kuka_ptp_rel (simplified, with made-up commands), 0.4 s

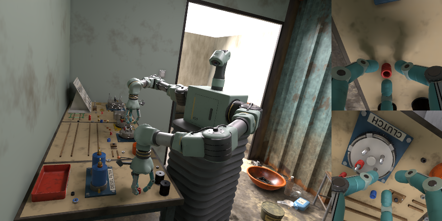R joints 68 101 -67 134 -120 106 111, 256 -454 133, 0 0 -100, 36 93 0, 30, tips 0 -23 147, 20 11 147, -20 11 147. L joints 85 19 -99 94 -125 95 -42, 489 48 22, 0 0 -100, 0 -100 0, 29, tips 0 22 146, 20 -11 147, -20 -11 147. Torso joints 388. Base. Camera 919 647 550, -63 -74 -24, -77 62 13

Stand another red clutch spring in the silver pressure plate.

R: GRIP(30.0)
L: PTP_REL {A1 -0.03, A2 -0.02, A3 -0.01, A4 -0.07, A5 0.00, A6 -0.03, A7 -0.04}
L: GRIP(0.0)
L: SET_thumb({thumb_x 0.0, thumb_y -10.5, thumb_z -2.7})
L: SET_index({index_x -11.6, index_y 5.9, index_z -4.4})
L: SET_middle({middle_x 11.6, middle_y 5.9, middle_z -4.4})
